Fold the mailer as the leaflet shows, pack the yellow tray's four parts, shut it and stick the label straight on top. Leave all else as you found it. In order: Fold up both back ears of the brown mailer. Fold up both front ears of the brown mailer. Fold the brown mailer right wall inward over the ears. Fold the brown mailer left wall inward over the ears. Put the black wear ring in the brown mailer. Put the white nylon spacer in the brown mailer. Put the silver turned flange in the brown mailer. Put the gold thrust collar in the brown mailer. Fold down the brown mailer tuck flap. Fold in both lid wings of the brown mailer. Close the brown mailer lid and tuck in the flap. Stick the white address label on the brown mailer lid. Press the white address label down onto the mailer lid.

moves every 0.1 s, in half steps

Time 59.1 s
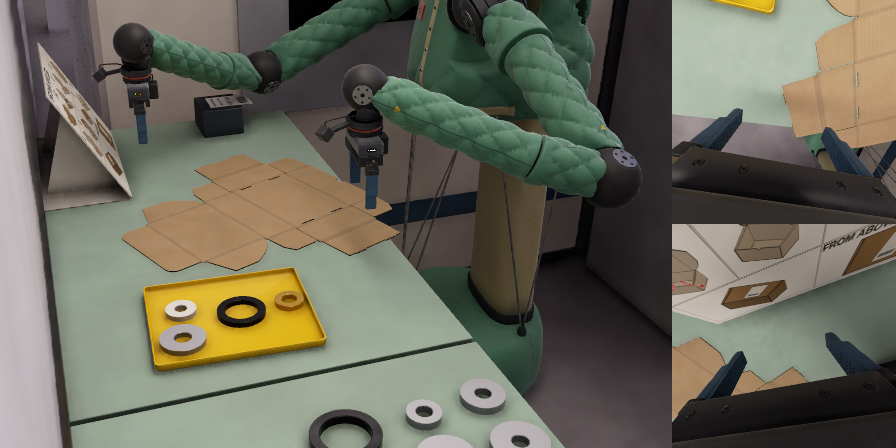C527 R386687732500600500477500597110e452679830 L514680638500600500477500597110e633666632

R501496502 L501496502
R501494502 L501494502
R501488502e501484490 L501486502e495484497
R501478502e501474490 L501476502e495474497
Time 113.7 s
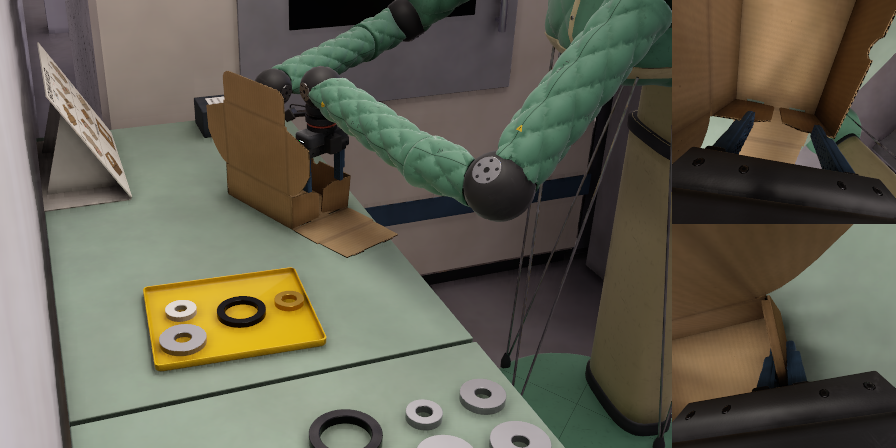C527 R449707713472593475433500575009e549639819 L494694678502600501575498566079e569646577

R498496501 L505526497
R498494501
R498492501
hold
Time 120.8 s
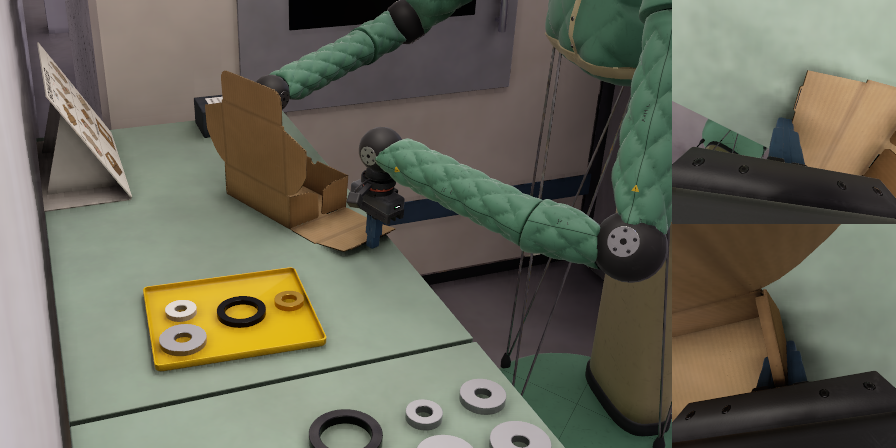C527 R448711713473593477434499575009e549640817 L519711643493599507434490574000e623666563

L485456517526500521500
L480456522524500521500
L474456530517500515500
L468454537507500506500
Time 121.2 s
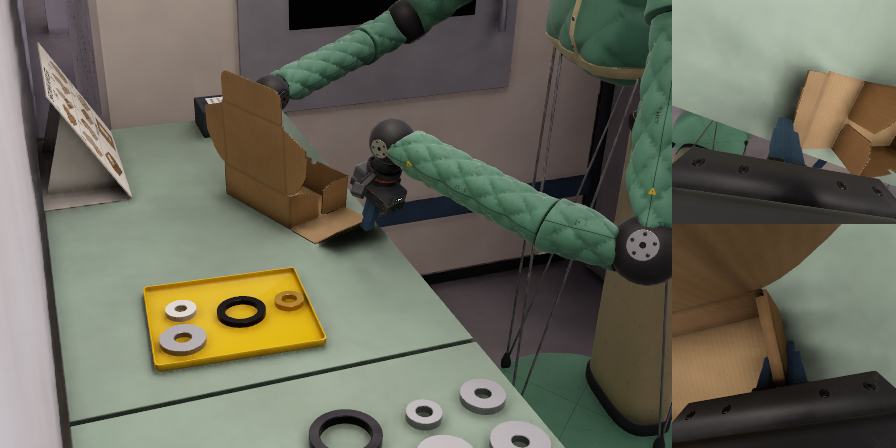C527 R448711713473593477434499575009e549640817 L516702647480595523437470571000e627666561

L462446544496500499500
L459438547489500493500e406498544
L455436554487500488500e387494554
L453440556483500485510
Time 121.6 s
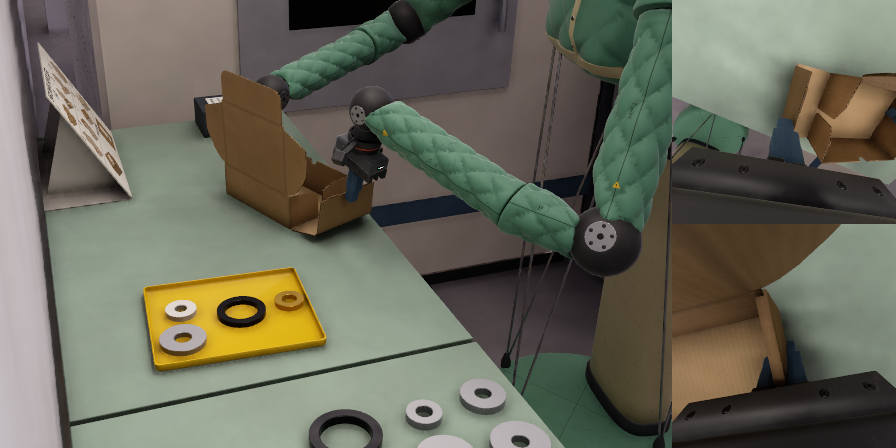C527 R448711713473593477434499575009e549640817 L507690657485597518435477573000e610666570

L453448556481500485500
L453458556481500485530
L455472553483500485500e397472562
L461484546485500488525e398454536
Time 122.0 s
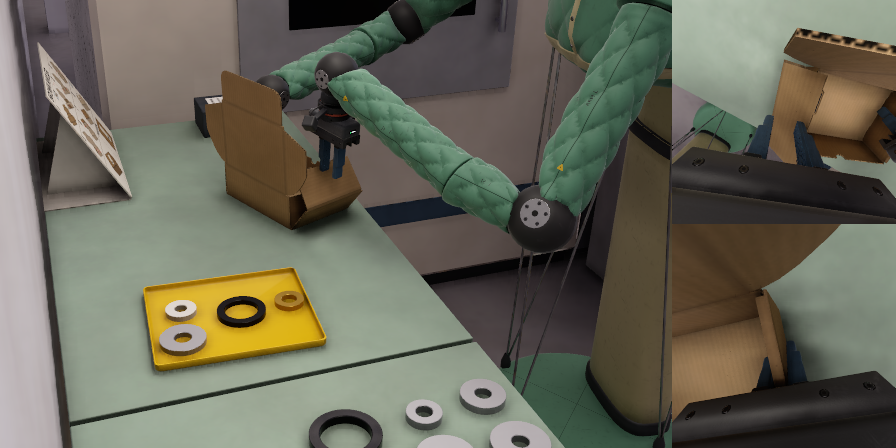C527 R448711713473593476434499575009e549640817 L497682669496600505434494575030e588663584

L468498535490500491500e416450513
L477508527497500497529e441460503
L488520513e473482501
L497530505500500500505e493498504
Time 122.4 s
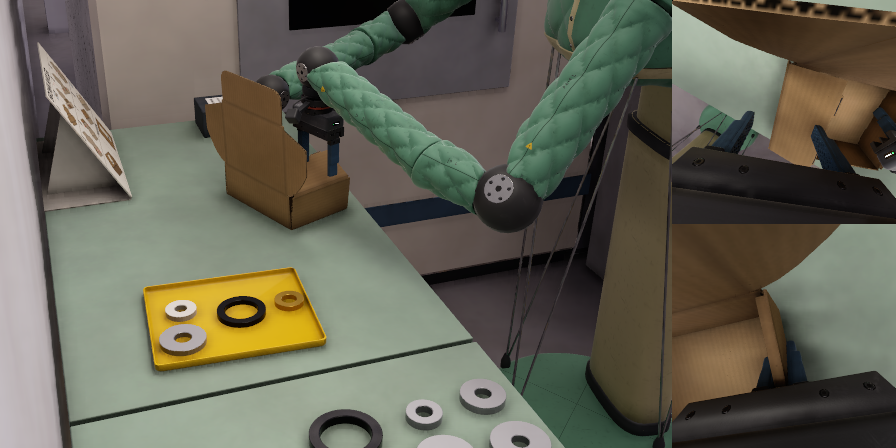C527 R448711713473593476434499575009e549640818 L491684675500600500434500575080e575655585

L497536503500500500500
L494536509500500500493
L492540506497500503500
L491542502494500507479
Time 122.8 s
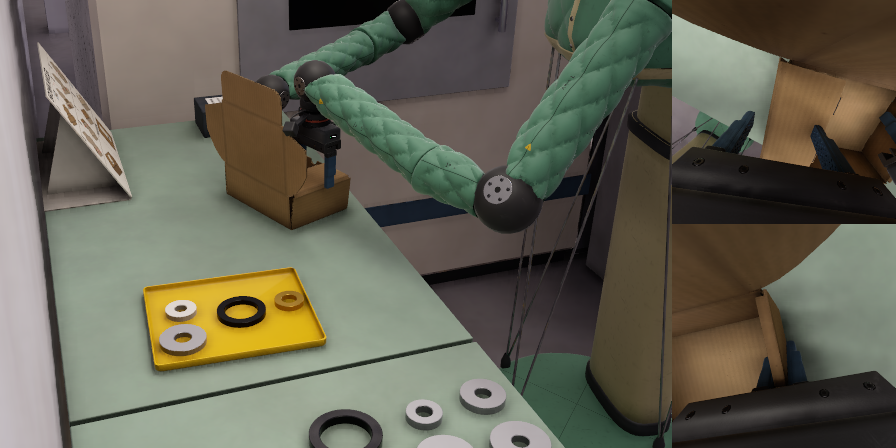C527 R448711713473593476434499575009e549640818 L489692677499600499434500575074e576657587

L488542499491500512500
L483544496487500517490
L478560488484500521500
L483542485484500523492
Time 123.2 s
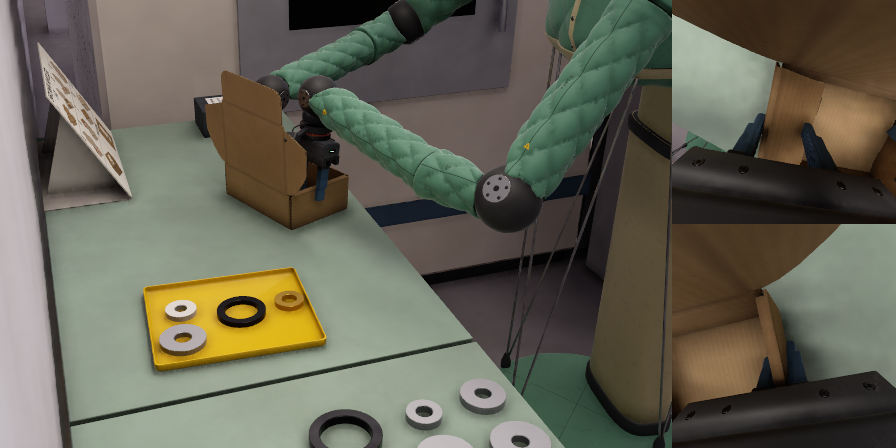C527 R448711713473593477434499575009e549640817 L486701676489599490434501575051e576657588

L490526483481500524500e498494493
L492524482482500522490e496494493
L495516480485500519486
L499518481490500514490
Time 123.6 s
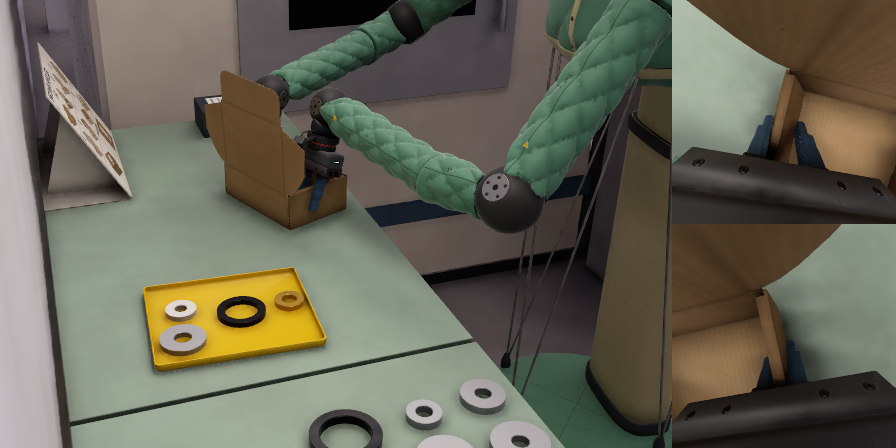C527 R448711713472593477434499575009e549640817 L485705672475594477434500575029e576656586

L502510486496500509490
L505502489499500504490
L506498491500500502490
L506496493500500500492
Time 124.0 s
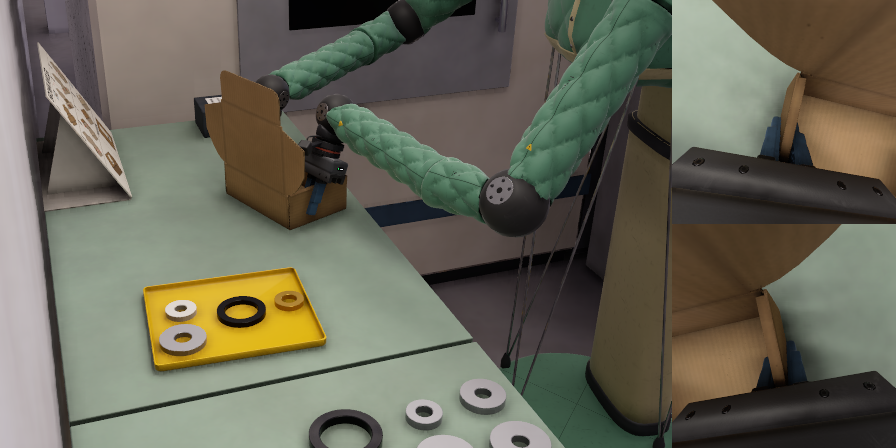C527 R448711713472593477434499575009e549640818 L485707670472593476434500575010e578657583

L503494497500498500495
L501494496500498500495
hold
hold
hold
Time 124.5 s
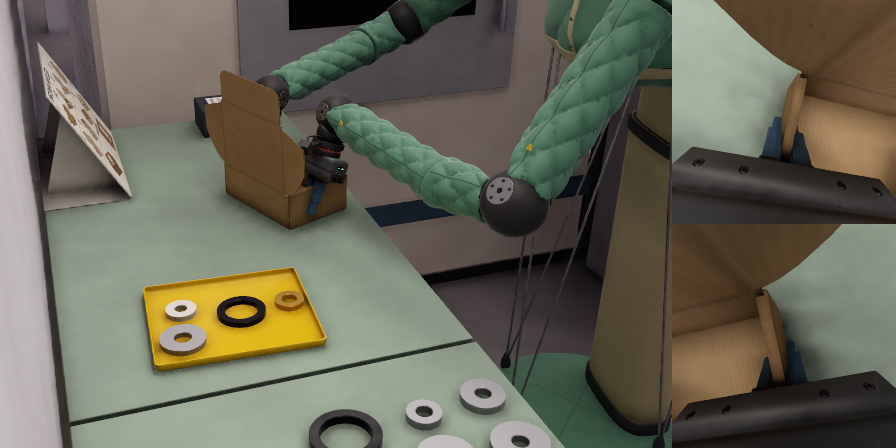C527 R448711713473593477434500575009e549640818 L485707670472593475434500575009e578657583

L502502499500498500506
L502510499
L502514499
L502522499
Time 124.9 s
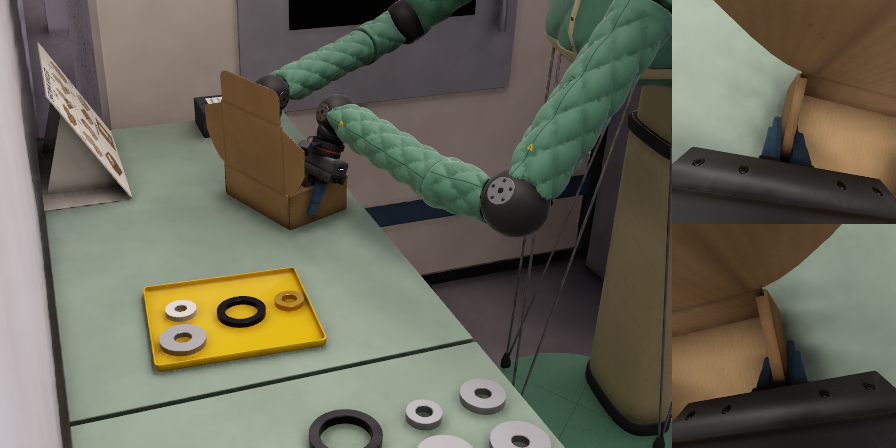C527 R448711713472593477434499575009e549640817 L485707670472593475434500575009e578657584

L503528497
L503534497500498500506
L503538497
L502536499
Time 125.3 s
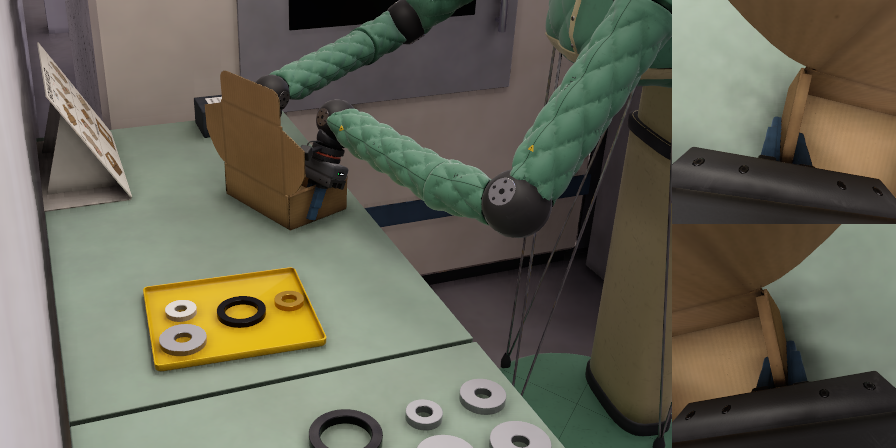C527 R448711713472593477434499575009e549640817 L486710670472593475434500575010e579658584

L502534499502500500500
L501536496e500502506
L501536496
hold
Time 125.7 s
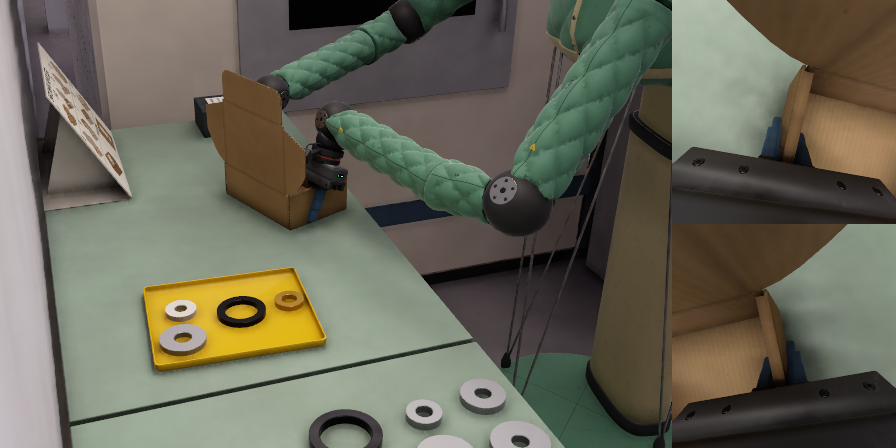C527 R448711713472593477434499575009e548640817 L486711670473593477434500575010e579657584

hold
hold
hold
hold
